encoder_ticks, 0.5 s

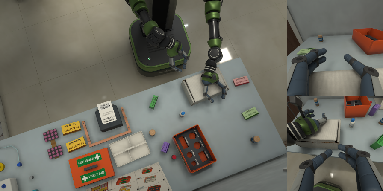R joints -6 -10 117 49 -75 63, 528 -74 930, 70 20 -68, 28 -96 0, 14, tips 0 -16 146, 12 15 147, -12 15 147. L joints -13 11 72 68 -23 21, 731 73 885, 97 10 -24, 7 -99 -14, 45, tips 0 32 146, 12 -30 146, -12 -30 147. Torso joints 649. Base. Camera 978 -407 2238, -26 7 -96, 26 97 0
1977,1938,3382,2606,1198,2769,14,0,-16,146,12,15,147,-12,15,147,1899,2169,2866,2818,1783,2283,45,0,32,146,12,-30,146,-12,-30,147,649,0,0,2048

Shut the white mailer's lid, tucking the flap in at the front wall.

2137,1991,3381,2670,1062,2710,14,0,-16,146,12,16,147,-12,16,147,1896,2173,2785,3261,1806,1756,45,0,32,146,12,-30,147,-12,-31,147,649,0,0,2048
